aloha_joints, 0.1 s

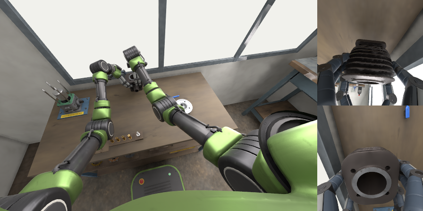R joints -20 53 62 -13 -77 -161, 765 1 140, -1 0 -100, -100 0 1, 97, tips 0 -56 146, 12 58 147, -12 58 147. L joints -3 43 73 25 -70 -163, 765 62 129, 0 -57 -82, 100 0 0, 93, tips 0 55 145, 12 -52 147, -12 -58 146. Torso joints 515. Base. Camera 110 -15 709, 55 -12 -82, -22 -98 0
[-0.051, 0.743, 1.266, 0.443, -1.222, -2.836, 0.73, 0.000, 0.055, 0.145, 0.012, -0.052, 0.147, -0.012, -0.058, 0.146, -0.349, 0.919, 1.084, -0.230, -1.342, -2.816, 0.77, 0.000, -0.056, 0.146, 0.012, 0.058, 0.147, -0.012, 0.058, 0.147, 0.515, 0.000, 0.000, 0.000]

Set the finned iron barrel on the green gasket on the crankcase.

[-0.050, 0.797, 1.321, 0.434, -1.320, -2.789, 0.62, 0.000, 0.020, 0.142, 0.012, -0.027, 0.145, -0.012, -0.026, 0.145, -0.351, 0.982, 1.120, -0.227, -1.435, -2.838, 0.65, 0.000, -0.023, 0.144, 0.012, 0.028, 0.146, -0.012, 0.027, 0.146, 0.515, 0.000, 0.000, 0.000]
